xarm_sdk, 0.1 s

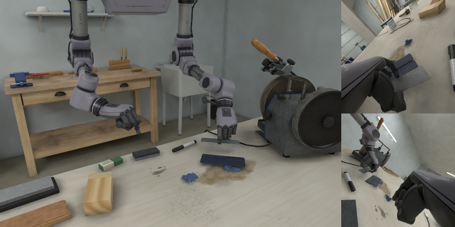R 342 -107 134, 32 42 -85, 52 67 53, 0, tips 21 44 80, 20 47 125, 5 44 74, -11 40 66, -27 38 60. L 352 227 40, 0 0 -100, -90 43 0, 19, tips 15 -22 108, 23 -69 109, 5 -45 63, -12 -42 56, -28 -39 51. Base. Camera 1135 -275 468, -89 33 -32, 35 94 -2
right.set_servo_cartesian([341.6, -106.9, 133.7, 148.2, -0.1, 142.3])
right.set_gripper_position(0)
right.move_thumb(21.0, 43.9, 80.2)
right.move_index(20.4, 47.0, 124.5)
right.move_middle(5.0, 43.6, 74.2)
right.move_ring(-11.3, 40.2, 66.3)
right.move_little(-27.0, 37.5, 59.7)
left.set_servo_cartesian([352.0, 226.7, 39.7, -179.8, 0.1, -115.4])
left.set_gripper_position(172)
left.move_thumb(15.1, -22.4, 108.5)
left.move_index(22.9, -68.8, 109.1)
left.move_middle(5.0, -44.8, 63.2)
left.move_ring(-11.7, -42.2, 55.7)
left.move_little(-27.6, -39.4, 51.3)
base.move(0.0, 0.0, 0.0)

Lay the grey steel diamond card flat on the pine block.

right.set_servo_cartesian([341.6, -117.5, 146.9, 148.1, -0.1, 142.3])
right.move_thumb(21.5, 44.8, 80.3)
right.move_index(20.9, 47.5, 124.6)
right.move_middle(5.0, 43.6, 74.1)
right.move_ring(-11.7, 39.8, 66.7)
right.move_little(-27.0, 37.7, 60.0)
left.set_servo_cartesian([352.3, 226.7, 55.9, -179.9, 0.1, -115.4])
left.set_gripper_position(36)
left.move_thumb(16.5, -30.3, 106.0)
left.move_index(22.9, -61.7, 106.3)
left.move_middle(5.0, -44.8, 63.1)
left.move_ring(-11.5, -41.9, 56.3)
left.move_little(-27.2, -38.8, 51.4)
base.move(0.0, 0.1, 0.0)
